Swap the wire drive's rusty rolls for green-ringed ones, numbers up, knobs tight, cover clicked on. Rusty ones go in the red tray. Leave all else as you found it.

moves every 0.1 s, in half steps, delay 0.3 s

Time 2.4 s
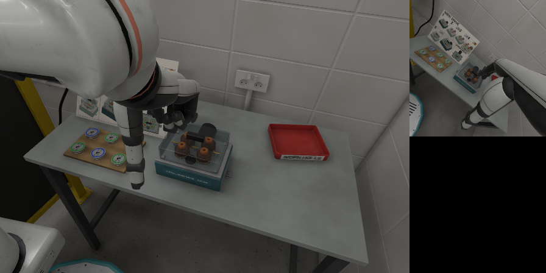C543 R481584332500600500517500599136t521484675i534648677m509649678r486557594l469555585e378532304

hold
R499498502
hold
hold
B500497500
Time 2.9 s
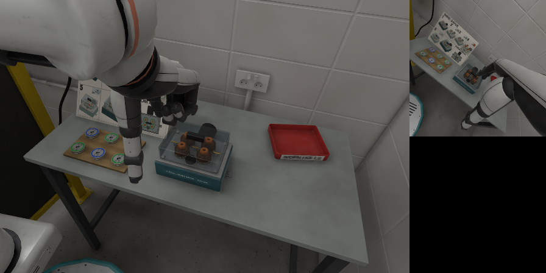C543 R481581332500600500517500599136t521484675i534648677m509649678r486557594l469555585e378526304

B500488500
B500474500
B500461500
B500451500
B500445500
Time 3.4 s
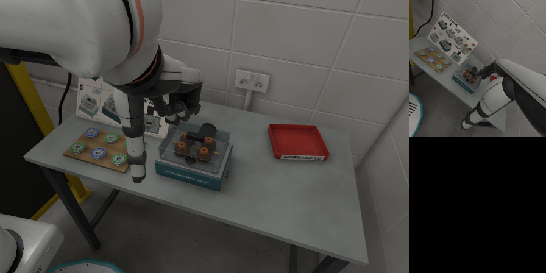C543 R483581332501600500517500599136t521484675i534648677m509649678r486557594l469555585e380526303

B500441500
B500440500
B500441500
B500447500
B500457501
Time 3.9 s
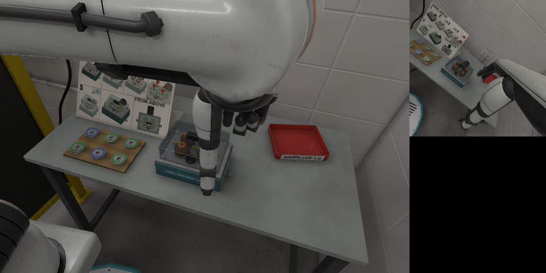C543 R512581327501600500517500599136t521484675i534648677m509649678r486557594l469555585e406526299

B500466501
B500479500
hold
hold
hold
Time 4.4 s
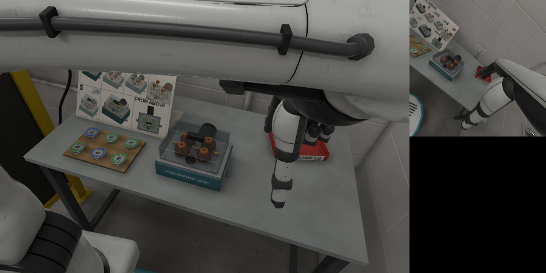C543 R537581323500600500517500599136t521484675i534648677m509649678r486557594l469555585e433526294

hold
hold
hold
hold
R486510523t500503501i500496501m500497500
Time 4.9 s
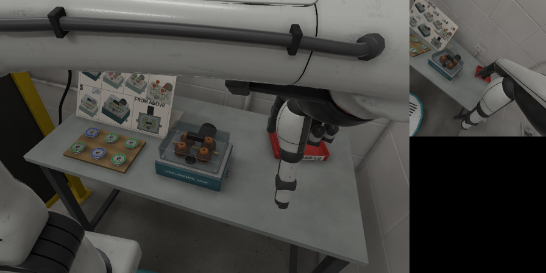C543 R537581323500600500517500599136t521484675i534648677m509649678r486557594l469555585e434526294

R473524548500502500500t500509502i500491501m500491500
R460536573500504500500t500511501i500489500m500488500
R451542587500504500500t500511501i500493499m500488500
R446546596500506500500t500510500i500492499m500488500
R445546597501506498500t500511500i500489500m500488500
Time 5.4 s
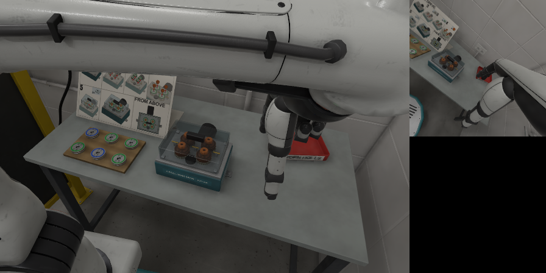C543 R534585329500600500518500598130t522490677i534640679m509643678r486557594l469555585e432526294

R446546596504504498500t500510500i500488500m500488500
R446548593504504498500t500510500i500488500m500488500
R446548596504504498500t500510500i500489500m500488500
R448546594504504498500t500509500i500488500m500488500
R448546594504506498500t500509500i500488500m500488500
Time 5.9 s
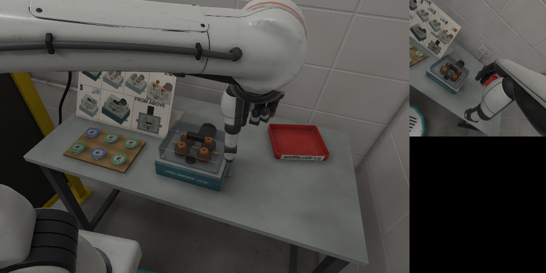C543 R520598355499600498523502597096t522507677i534624678m509624678r486557594l469555585e422527290

R447546592504506498500t500509500i500488500m500488500
R449548590506504499500t500510500i500488500m500488500
R451550584506504499500t500510500i500489500m500489500
R457556574504504498500t500510500i500494500m500495500
R463560563t500511500i500496500m500497500
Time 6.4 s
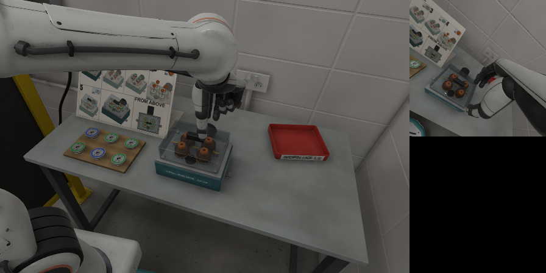C543 R506611381500600498527502596063t522521677i534605678m509605678r486557594l469555585e424527285

R478558539506502499500t500504499i500496499m500497499r500500499
R490550515t501516496i499490498m500490497r500501496l501501497
R496532502t500503500i500501500m500499500r500501500l501500500
Rt500510498i500498499m500498499r500500499l501500499
Rt499495502i501505501m500505502r500500502l500500502
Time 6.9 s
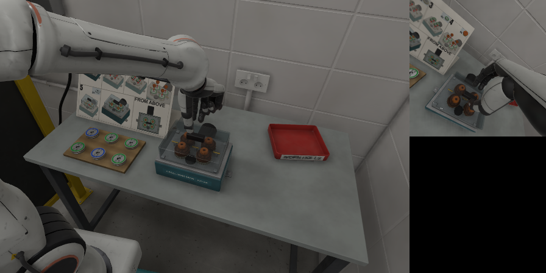C543 R498627397500600498529501596040t522534677i534595678m509596678r486557594l469555585e431526290

hold
Ri500503501r500500501l500500501
hold
R501506498
R504522498
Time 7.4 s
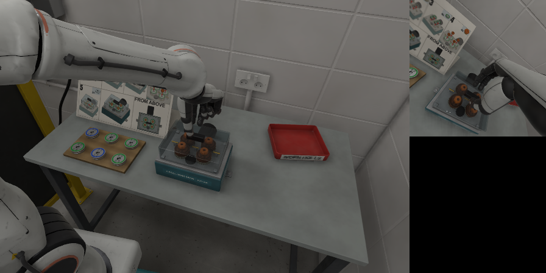C543 R497629397500600500530500596036t521538677i534595678m509595678r486557594l470556585e432526291

R504532498
R501532498
R500522497
R500510497500502500500
hold
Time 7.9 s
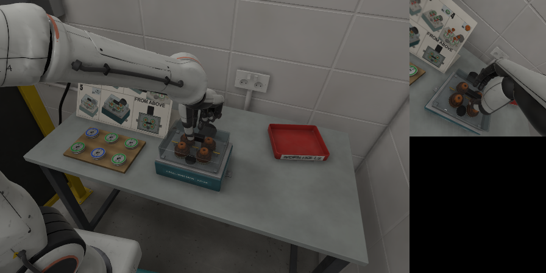C543 R498634397500600500530500596037t521537677i534596678m509596678r486557594l470555585e433526292

R500498500500500500500
hold
R498502499
R498506499
R500508500
R500510500
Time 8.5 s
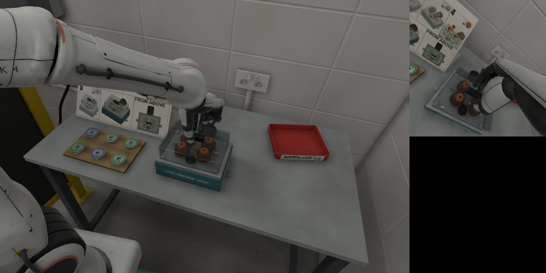C543 R498636397500600500530500595037t521537677i534596678m509596678r486557594l470555585e434526293

R500510497
R500510497
R500508500
R500500500
Rm500501500
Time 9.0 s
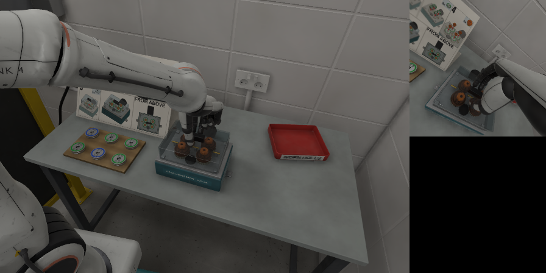C543 R498639397500600500530500595037t521537677i534596678m509596678r486557594l470555585e435526294

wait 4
Rt500503500i500499500m500498500
Rt500506500i500495500m500495500
hold
Rt500507500i500495500m500495500
Rt500506500i500495500m500495500
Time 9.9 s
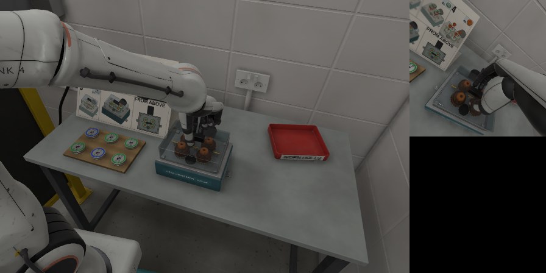C543 R498639397500600500530500595038t521537677i534596678m509596678r486557594l470555585e435526294

Rt500507499i500495500m500495500
Rt500508499i500498500m500499500
Rt500507500i500501500
R498500499t500504500
Rt500505500
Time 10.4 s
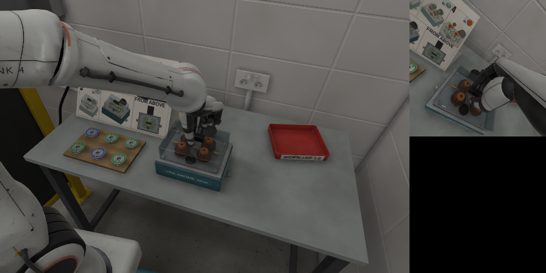C543 R498639397500600500530500595024t521543677i534588678m509589678r486557594l470555585e435526294

Rt500507500
hold
Rt500508499
Rt500509499
Rt501512496i499494499m500495498r500500499l501500499
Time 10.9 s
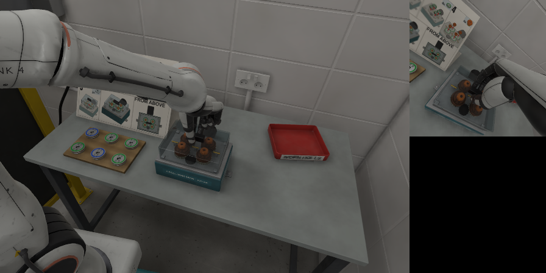C543 R498639397500600500530500595018t521550678i534590678m509589678r486557594l470555585e435526294

Rt503523491i498489496m500489495r500500496l501500496
R500500500t504533486i498484495m499484493
R500482500r500500496l501501496
R500458500m499485494r500500496l501501496
R502440501r500500496
R504436498r500501496l500501497
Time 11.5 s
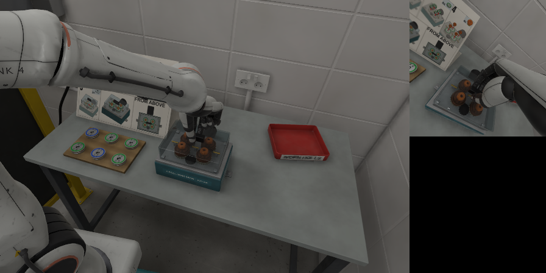C543 R498639397500600499530501595012t521555677i534588678m509588678r486557590l470556581e435526294

R532446483r500501496l500501497
R568458465
R598478451r499501496l500501497
R617492441
R622500437
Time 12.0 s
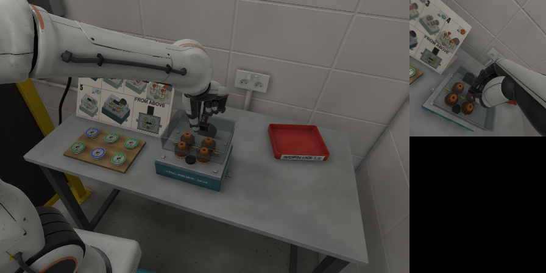C543 R503625394500600500530500595012t521555677i534588678m509588678r486558584l470558576e431526290

R623500436r500502498l500501498
R622500437
R618500439
R611512441r499502499
R600528448
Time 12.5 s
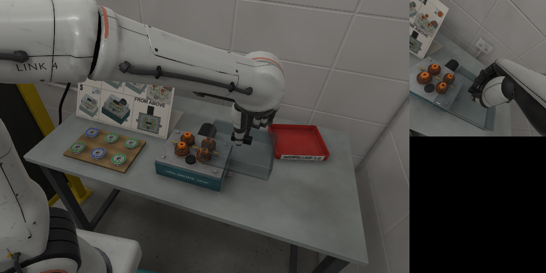C543 R535623378499600501530500595012t521555677i534588678m509588678r486559580l469559573e442526298

R568556465
R531582481
R508596494
R498596499
R494584501
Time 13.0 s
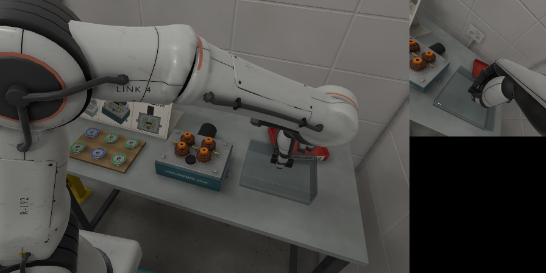C543 R560632365499600500530500595012t521555677i534588678m509588678r485561579l469559572e463531303

R493570502
R493540502
R494512501
hold
hold
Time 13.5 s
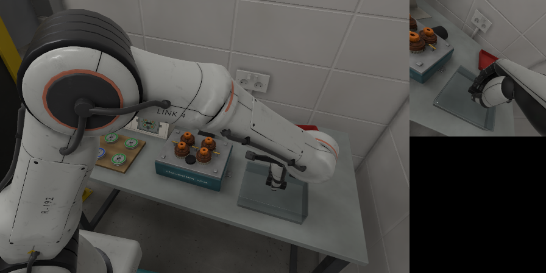C543 R561656365499600500530501595012t521555677i534588678m509588678r485561579l469559572e473536306

hold
hold
hold
R496496502
hold
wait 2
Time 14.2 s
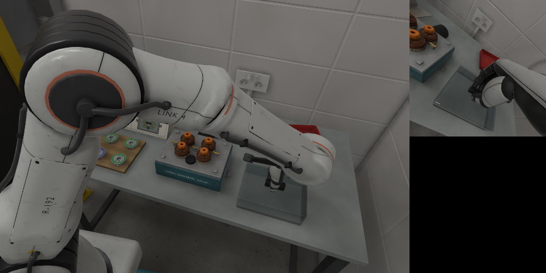C543 R561656365500600500530500595012t521555677i534588678m509588678r485561579l469559572e473536306

R498498499
R498504499
R497508497
R497508497
R498508499
R498496499
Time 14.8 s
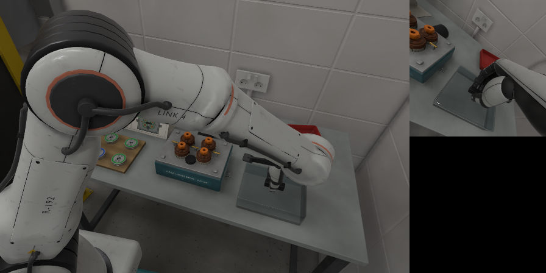C543 R560657365500600500530500595012t521555677i534588678m509588678r485561579l469559572e473536306

hold
hold
Rt504531488i497485495
hold
hold
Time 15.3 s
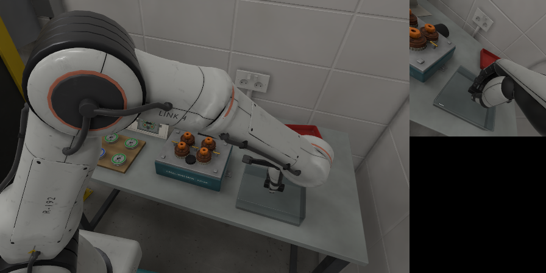C543 R560658365500600500530500595012t521555677i534588678m509588678r485561579l469559572e474536306

R500498500t503523491i498488496m500489495
R500496500t501508498i500496499m500496499
Rt500499500i500501500m500501500
R497494500t500499500
Rt500499500i500502500m500502500
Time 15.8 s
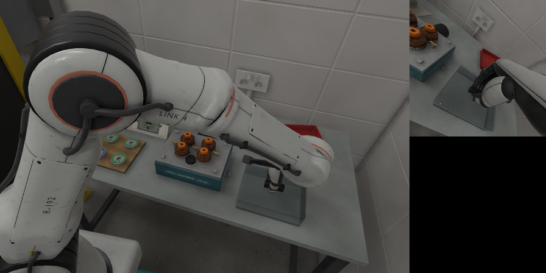C543 R560658365500600500530500595012t521555677i533588678m509588678r485561579l469559572e474536306

R497490500t500499500i500502500m500502500
R498468499t500494499i500506500m500506500r500499502l500499502
R497444500500502500500t500483499i500511500m500511500
R489424504500518500500t500480499i500515500m500515500r500497508l501497507
R481420507500534500500t500483500i500512500m500512500r500498505l501499504
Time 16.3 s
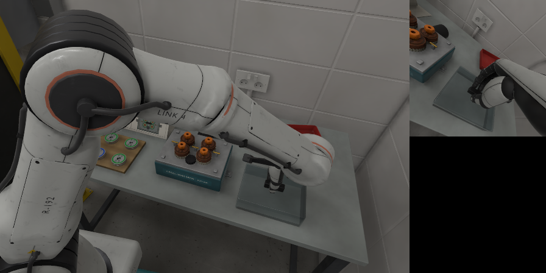C543 R560656365500600500530500595018t521551678i534591678m509591678r485561579l469559572e473536306

R475440508500542500500t500492500i500506500m500506500r501496506l501498508
R474464510500546500500i500499500m500499500r500499507l501499506
R475482508497544500500i500497500m500497500
R478488508498540499500i500497500m500497500r500501505
R480492509498536499500l501500501
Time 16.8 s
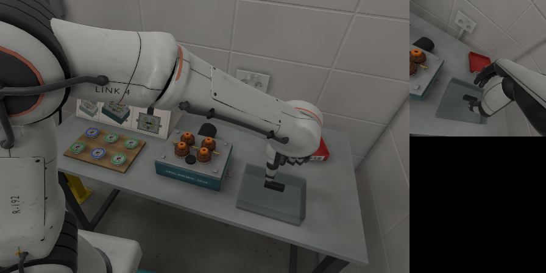C543 R556639366500600500554500584055t521530677i534607678m509607678r486557588l469556580e458530303

R481494507498532499500
R484496507498530499500
R484496507500530500500
R484496507500530500500
R482498506497530500500
